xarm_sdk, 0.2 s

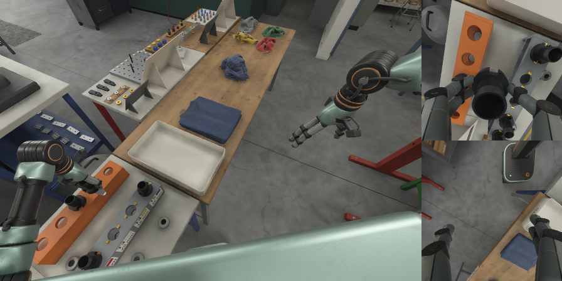R 394 -393 421, 0 0 -100, 0 100 0, 126, tips 0 -75 146, 12 74 147, -12 74 147. L 439 401 231, 0 0 -100, -35 -94 0, 54, tips 0 34 145, 12 -36 147, -12 -36 146. Base. Camera 126 -10 874, 56 -9 -82, -16 -99 0
right.set_servo_cartesian([394.4, -393.0, 421.3, -180.0, -0.1, -180.0])
right.set_gripper_position(850)
right.move_thumb(0.0, -74.9, 145.6)
right.move_index(11.5, 73.6, 146.7)
right.move_middle(-11.5, 73.6, 146.7)
left.set_servo_cartesian([438.6, 401.1, 231.0, -179.7, 0.0, -20.5])
left.set_gripper_position(361)
left.move_thumb(0.0, 34.3, 144.7)
left.move_index(11.5, -36.5, 146.8)
left.move_middle(-11.5, -36.2, 146.4)
base.move(0.0, 0.0, 0.0)

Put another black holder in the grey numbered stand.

right.set_servo_cartesian([393.6, -394.1, 421.1, -180.1, 0.0, -180.0])
left.set_servo_cartesian([405.3, 356.0, 235.2, -180.0, -0.1, -22.5])
left.set_gripper_position(260)
left.move_thumb(0.0, 0.0, 132.0)
left.move_index(11.5, -5.8, 138.7)
left.move_middle(-11.5, -6.5, 138.4)
base.move(-0.1, 0.2, 0.0)
